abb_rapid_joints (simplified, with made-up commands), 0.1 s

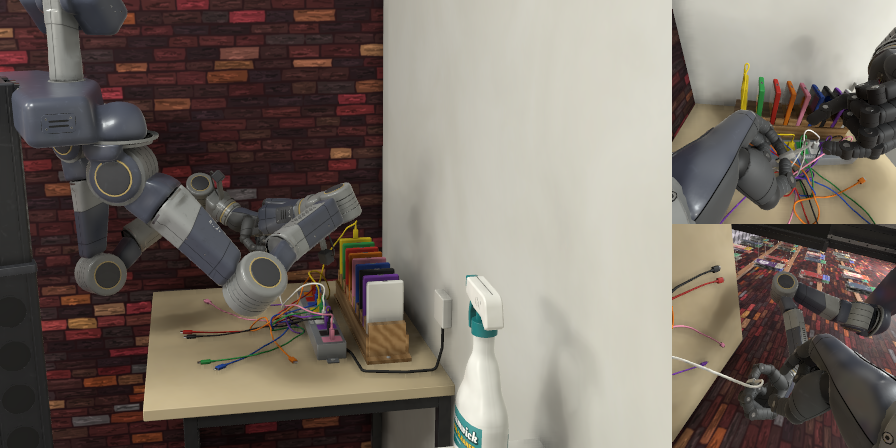R joints 30 51 -60 76 115 -92 -147, 439 18 211, 18 87 -45, -97 23 6, 17, tips 15 25 124, 16 70 125, 6 44 74, -10 40 66, -21 39 60. L joints -57 11 68 111 42 -83 4, 447 53 152, -6 -76 -65, -99 11 -4, 0, tips 18 -36 106, 19 -53 108, 7 -45 63, -10 -42 56, -22 -42 51. Torso joints 604. Base. Camera -228 -1751 739, 41 88 -26, 91 -42 -1
T_ROB_R: MoveAbsJ [29.7,51.4,-59.9,76.4,114.9,-92.3,-147.1], v10, fine, tool0;
T_ROB_R: g_MoveTo 16.9;
T_ROB_R: Set_thumb [15.1,24.6,124.3];
T_ROB_R: Set_index [15.5,69.6,125.3];
T_ROB_R: Set_middle [6.3,43.6,74.4];
T_ROB_R: Set_ring [-9.8,40.3,65.9];
T_ROB_R: Set_little [-21.5,39.3,60.0];
T_ROB_L: MoveAbsJ [-57.1,10.7,68.3,110.9,42.5,-83.2,3.9], v10, fine, tool0;
T_ROB_L: g_MoveTo 0.0;
T_ROB_L: Set_thumb [18.1,-36.1,106.0];
T_ROB_L: Set_index [18.9,-53.2,107.6];
T_ROB_L: Set_middle [6.5,-44.8,63.0];
T_ROB_L: Set_ring [-9.9,-42.3,56.1];
T_ROB_L: Set_little [-21.7,-41.5,51.4];
Set_torso [604.1];
Set_base [0.0,0.0,0.0];

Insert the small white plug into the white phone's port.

T_ROB_R: MoveAbsJ [28.6,52.1,-60.4,76.4,113.9,-91.2,-145.6], v50, fine, tool0;
T_ROB_R: g_MoveTo 13.6;
T_ROB_R: Set_thumb [15.1,28.1,123.8];
T_ROB_R: Set_index [15.5,66.6,124.8];
T_ROB_R: Set_middle [6.2,43.3,73.7];
T_ROB_R: Set_ring [-9.8,40.3,66.0];
T_ROB_R: Set_little [-21.3,39.3,60.1];
T_ROB_L: MoveAbsJ [-57.1,10.7,68.3,110.9,42.5,-83.3,3.9], v10, fine, tool0;
T_ROB_L: g_MoveTo 0.6;
T_ROB_L: Set_thumb [18.4,-42.9,102.1];
T_ROB_L: Set_index [20.0,-46.5,102.9];
T_ROB_L: Set_middle [6.5,-44.3,63.6];
T_ROB_L: Set_ring [-10.0,-42.5,55.7];
T_ROB_L: Set_little [-21.1,-41.1,51.8];
Set_base [-0.3,-0.2,0.0];
